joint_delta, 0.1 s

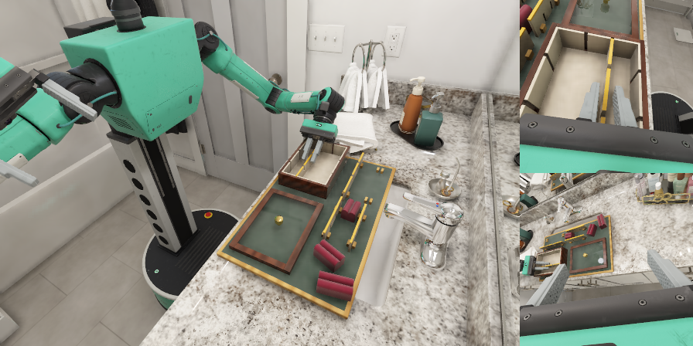R joints -6 75 60 130 -79 92 38, 403 -437 405, 71 27 -65, 9 -95 -31, 110. L joints 31 33 -28 102 -91 80 -53, 562 115 58, 0 -81 -59, -100 0 0, 20. Torso joints 678. Base. Camera 822 -574 599, -43 65 -63, 86 50 -7

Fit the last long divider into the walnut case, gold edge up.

R500499500500500500500500 L512503503511503505522500 B500500500
